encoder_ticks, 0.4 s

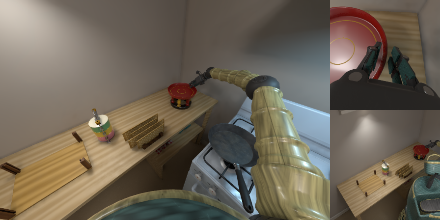R joints 102 35 49 44 -25 -43 144, 1103 -430 176, 55 38 -74, 39 -90 -18, 30. Torso joints 683. Base. Head -8 40. Camera 135 -13 701, 76 -11 -64, -14 -99 0
3206,2448,2611,2554,1759,1562,3688,30,683,0,0,2048,1957,2504

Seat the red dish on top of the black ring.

3252,2467,2608,2564,1741,1524,3706,70,681,0,0,2048,1958,2504
